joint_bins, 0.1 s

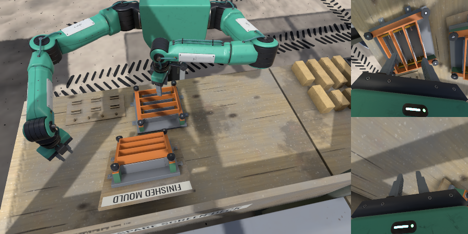R joints 97 48 -101 63 -83 86 -41, 720 -458 117, 0 1 -100, -83 56 0, 31. L joints 105 12 -90 107 104 -88 -14, 442 -63 205, 1 0 -100, 94 -34 1, 60. Torso joints 597. Base. Camera 1076 -27 953, -54 2 -84, 2 100 1

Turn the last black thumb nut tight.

128 128 128 128 128 128 128 72 133 132 127 135 133 130 158 139 128 128 128 128
